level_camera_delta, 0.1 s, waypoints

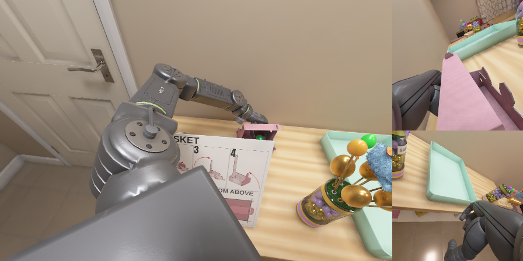R 514 480 -99, -7 99 -7, 72 10 69, 28, tips 13 11 91, 13 68 92, 5 36 62, -9 33 56, -18 33 50. L 272 588 469, 20 94 -27, -98 19 -7, 23, tips 13 -14 105, 13 -64 106, 5 -36 62, -9 -35 55, -18 -34 49. Base. Head 62 50. Camera 631, 0 77 64, 100 0 0

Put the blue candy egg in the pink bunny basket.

R500500500500500500501t500500500i500500500m500500500r500500500l501500500 L501473505500500500501t500500500m500500500r500501501l500500500 B500500500 E500500
